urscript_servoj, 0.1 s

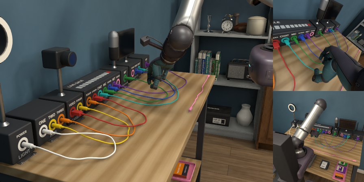R joints 20 55 47 123 71 -68 -12, 486 53 878, 23 11 -97, 50 -87 2, 21, tips 17 20 107, 17 69 108, 6 44 74, -10 40 66, -22 39 60. Torso joints 726. Base. Camera 184 998 1196, 33 -89 -32, -94 -35 0
servoj([0.3509, 0.9528, 0.8283, 2.1385, 1.2376, -1.1819, -0.2126])
rq_move(200)
set_thumb([0.017, 0.020, 0.107])
set_index([0.017, 0.069, 0.108])
set_middle([0.006, 0.044, 0.074])
set_ring([-0.010, 0.040, 0.066])
set_little([-0.022, 0.039, 0.060])
set_torso([0.726])
set_base([0.000, 0.000, 0.0000])

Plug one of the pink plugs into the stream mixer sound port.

servoj([0.4501, 0.9043, 0.8119, 2.3243, 1.0026, -1.0861, -0.2398])
rq_move(217)
set_thumb([0.017, 0.027, 0.107])
set_index([0.018, 0.068, 0.108])
set_little([-0.021, 0.039, 0.059])
set_base([0.000, 0.000, -0.0001])
